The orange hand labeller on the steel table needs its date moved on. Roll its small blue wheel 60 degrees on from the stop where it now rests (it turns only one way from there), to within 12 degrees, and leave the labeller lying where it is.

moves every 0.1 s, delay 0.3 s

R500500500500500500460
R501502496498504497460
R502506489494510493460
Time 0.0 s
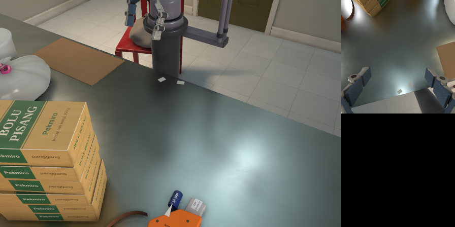C545 R484584414476593471433506574106

R504510479490517487477
R505514471487524480500
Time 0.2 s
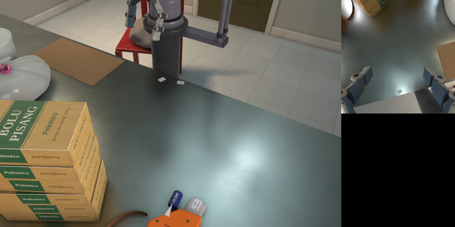C545 R484584414476593471433506574093

R506516467486528476500
R506517466487529475500
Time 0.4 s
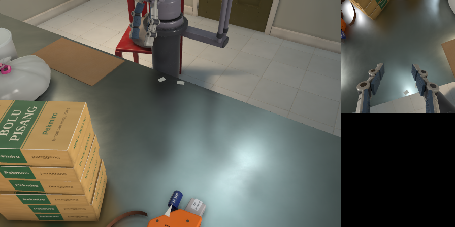C545 R485586411480592468442515580060

R506517466490529475500
R506516466492529474500
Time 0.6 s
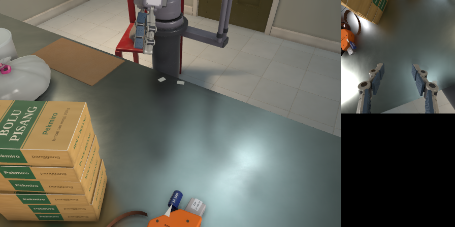C545 R486590404488592461463532587060

R506516466493529473500
R506516467494528472500
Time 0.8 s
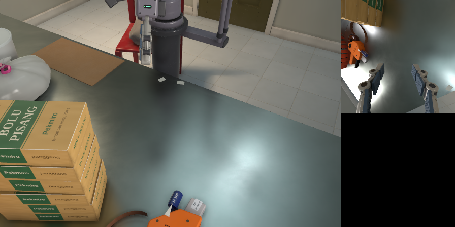C545 R488594396496589455490544589060

R506517467497527472500
R506517467499527472500
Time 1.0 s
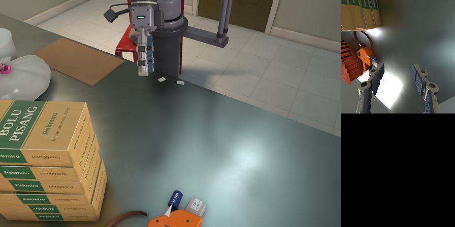C545 R489597388504586450519549585060

R506517467500527472500
R506517467501527471500
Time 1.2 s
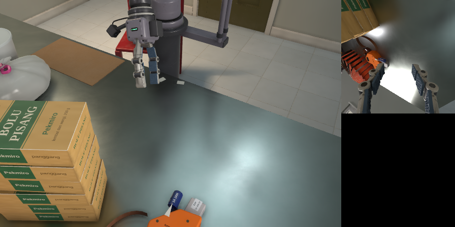C545 R490601381511583445547545576060

R506517468503526471500
R506518468504525472500
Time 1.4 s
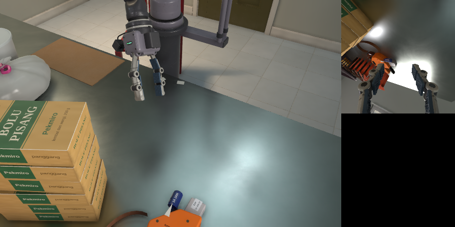C545 R492605374517580442570532564060

R507518467505525472500
R507518468507525472500
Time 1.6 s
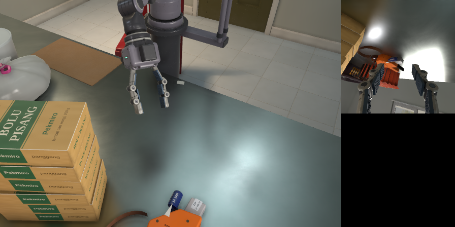C545 R493609366522576439586514548060

R507519469508525472500
R508520469509525472500
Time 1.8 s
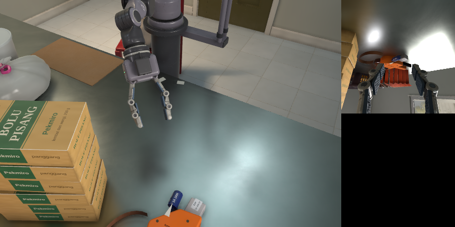C545 R494613359526573437595493531060

R508519472509523475500
R507517477508520479500
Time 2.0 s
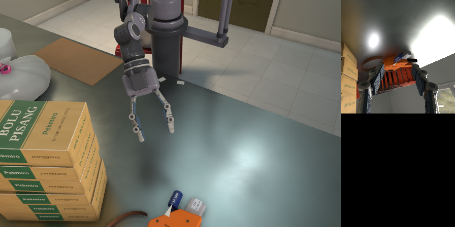C545 R496617352529571436595471512060

R506513483507516484500
R504509489505511489500
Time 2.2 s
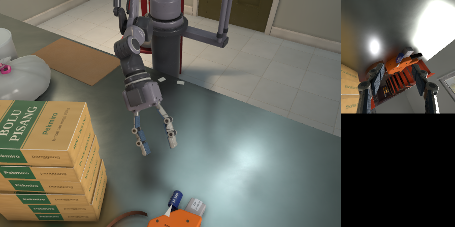C545 R498622345532569435587452492060

R502505494503506494500
R501502498
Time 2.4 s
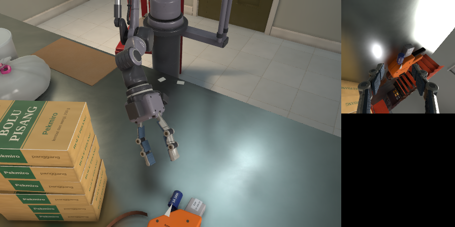C545 R499626341533568434577441477060

hold
R500500500500500500500
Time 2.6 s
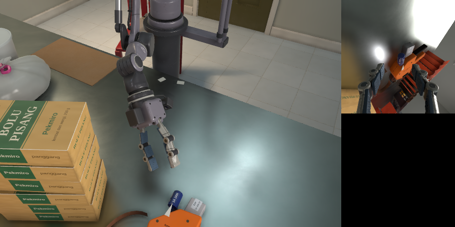C545 R500627339533568434571436470060

R500500500500500500475
R502502495
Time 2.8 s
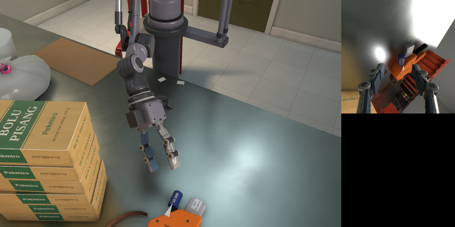C545 R500628339533568434570436469060

R506506489
R510511483
R512515479
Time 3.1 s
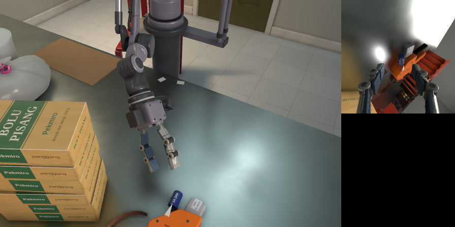C545 R500628338533568434570436469057

R511516479
R509515482
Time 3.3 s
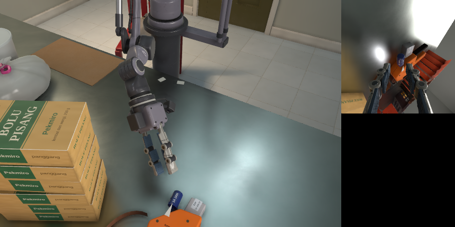C545 R502629336533568434570436469035

R506513487
R504509491
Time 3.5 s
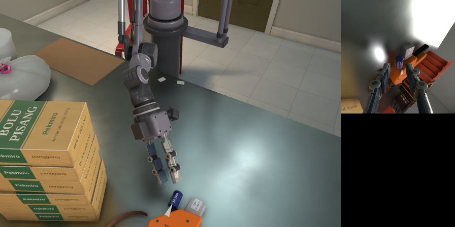C545 R504632332533568434570436469035

R502505495
R501502498
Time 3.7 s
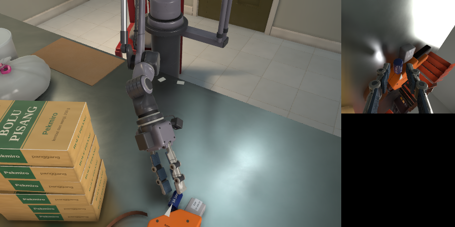C545 R506636328533568434570436469035

hold
hold
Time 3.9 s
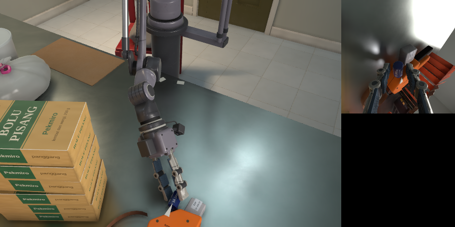C545 R507638325533568434570436469035

R500500501500500500479
hold
